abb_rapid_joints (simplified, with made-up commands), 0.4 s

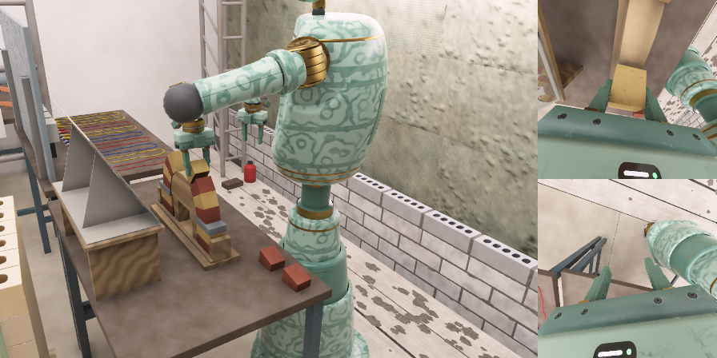R joints 45 72 -80 121 83 -81 2, 296 -332 181, -1 0 -100, -96 27 1, 59. L joints 78 42 -99 117 108 -103 64, 344 182 254, -9 10 -99, -71 -70 0, 50. Torso joints 473. Base. Camera -108 1388 800, 17 -90 -41, -98 -20 2
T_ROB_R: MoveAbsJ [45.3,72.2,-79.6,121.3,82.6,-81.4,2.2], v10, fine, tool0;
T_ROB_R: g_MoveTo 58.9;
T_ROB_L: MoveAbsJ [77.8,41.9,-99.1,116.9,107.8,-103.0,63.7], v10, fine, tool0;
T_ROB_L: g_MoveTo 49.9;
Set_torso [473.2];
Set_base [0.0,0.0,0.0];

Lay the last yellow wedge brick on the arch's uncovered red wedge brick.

T_ROB_L: MoveAbsJ [76.6,41.7,-99.3,115.9,106.3,-102.2,62.9], v30, fine, tool0;
T_ROB_L: g_MoveTo 42.9;
Set_base [0.0,0.1,0.0];
